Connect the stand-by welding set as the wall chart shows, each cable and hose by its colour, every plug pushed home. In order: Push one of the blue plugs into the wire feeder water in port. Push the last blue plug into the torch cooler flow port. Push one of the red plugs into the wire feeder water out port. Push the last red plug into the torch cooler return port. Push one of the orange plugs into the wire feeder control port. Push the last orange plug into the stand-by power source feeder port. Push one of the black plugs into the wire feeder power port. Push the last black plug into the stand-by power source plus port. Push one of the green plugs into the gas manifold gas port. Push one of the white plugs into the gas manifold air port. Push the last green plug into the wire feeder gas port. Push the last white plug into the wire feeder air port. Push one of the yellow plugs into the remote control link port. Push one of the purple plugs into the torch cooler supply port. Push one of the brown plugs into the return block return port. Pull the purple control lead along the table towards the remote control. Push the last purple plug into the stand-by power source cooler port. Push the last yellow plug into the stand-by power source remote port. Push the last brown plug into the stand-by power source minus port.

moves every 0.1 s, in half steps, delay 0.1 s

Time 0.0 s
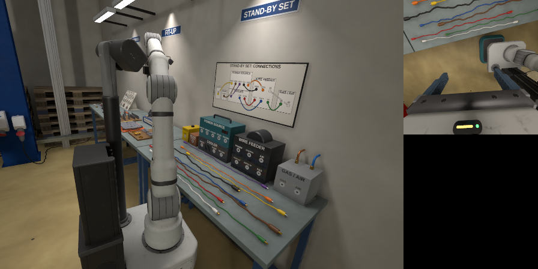C518 R438530484499600500551500414110e464518408

hold
B499500502
B495500508
B491500518
B487500531
B483500543
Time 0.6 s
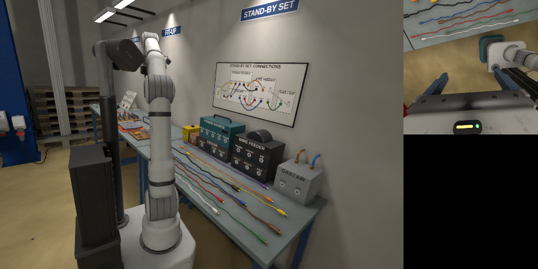C518 R433530482499600500553500415110e461518406

R497500500 B479499555
B474498565
B471498576
B468498586
B465497595
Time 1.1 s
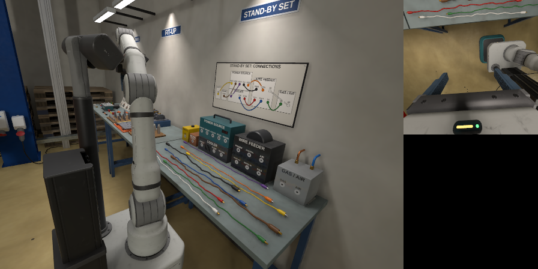C518 R404530468499600500566500425110e445518398

B462495601
R497498495 B461495608
R498500501500498500500 B460493613
R499502503 B457490611
B456490609
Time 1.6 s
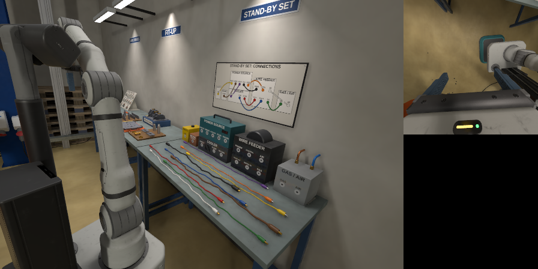C518 R363531435499600499586500448110e422518380

B458492607
B456487600
B454486589
B460490584
R489508517 B461487577
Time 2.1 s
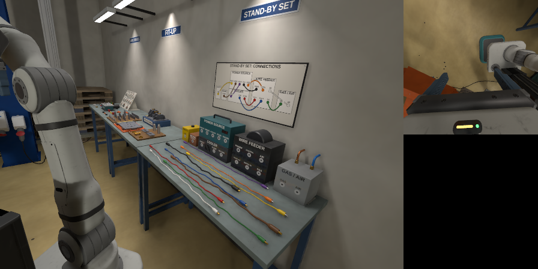C518 R328530384499600500598501483110e403518355

B460482561
B466484561
R494504509 B471484560
R488508513499502498500 B471479546
B475479542
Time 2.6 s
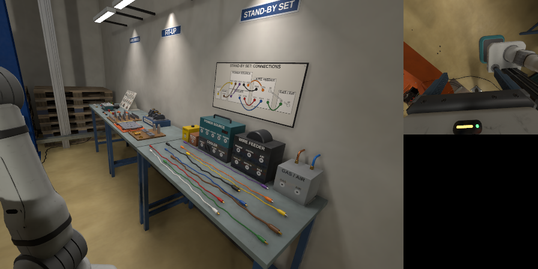C518 R316531344500600499600500504110e395518331

B481481537
R487508510 B485478526
R505500502 B489477514
B494477507
hold
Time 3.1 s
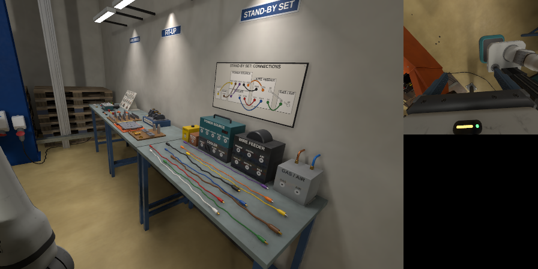C518 R313530323500600499599500515110e393518320

R497502505 B504476496
B510476493
B516476497
B522478503
B527478504
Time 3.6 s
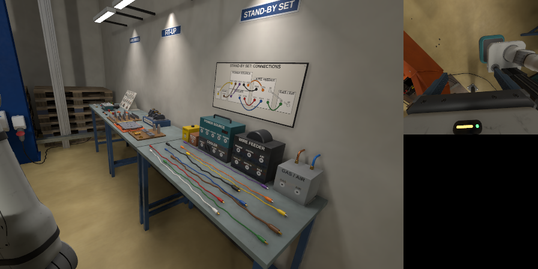C518 R314530334500600499599500510110e394518327

B532479501
B537479499
B542480496
B546481493
B549481491
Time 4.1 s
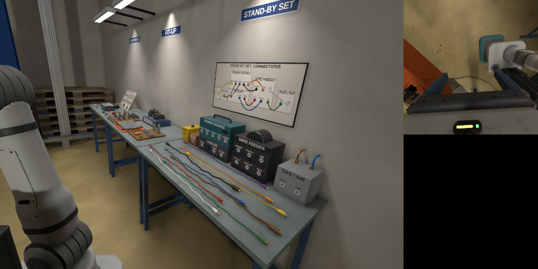C518 R314530360500600499600500505110e394518348

B552482489
B555483487
B558483485
B559484484
B560485483
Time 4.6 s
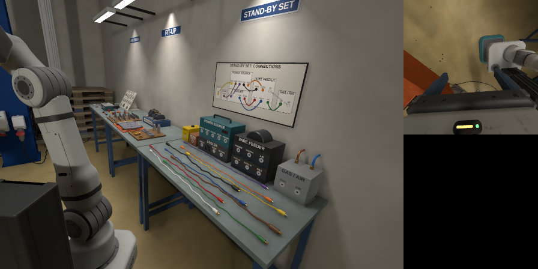C518 R317530397500600499600500497110e395518379

B560485482
B559485482
B559486483
B557486483
B555487483
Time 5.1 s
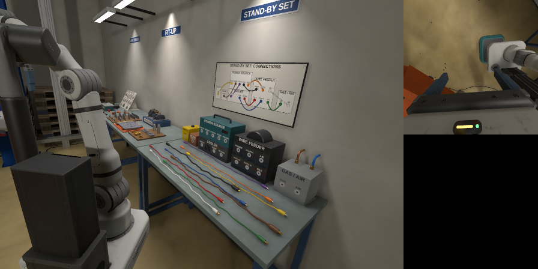C518 R324530438500600499599500487110e400518412

B552487484
B548487486
R500498500 B544488488
B540488491
B535488494
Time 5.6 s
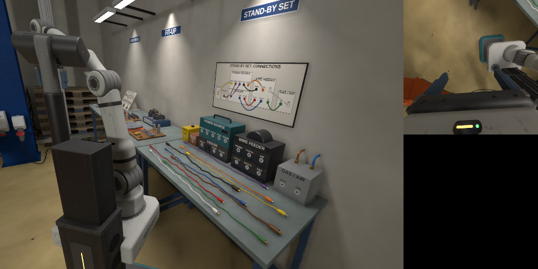C518 R332530470500600499598500479110e405518438

B530488497
B524488501
B519488504
B513488507
B507488510
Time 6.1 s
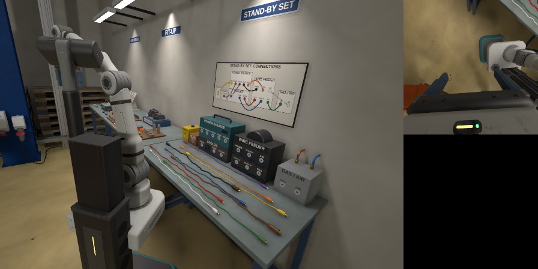C518 R337530486499600499597500475110e409518451

hold
R500500498
hold
hold
hold
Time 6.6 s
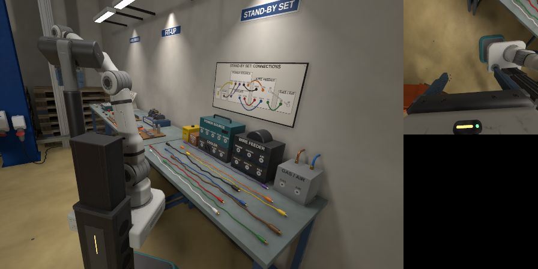C518 R336530485500600499597500476110e409518451

hold
hold
B500500500 E494500
E474499
E443499
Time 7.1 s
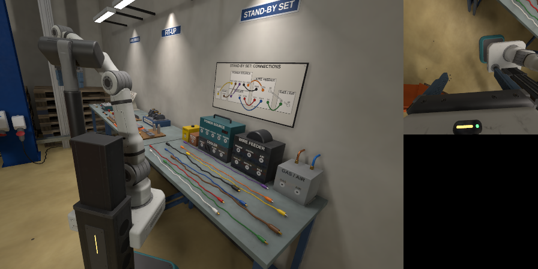C518 R336530486500600499597500476110e409518452

E409498
E381498
E363497
E358497
E366497
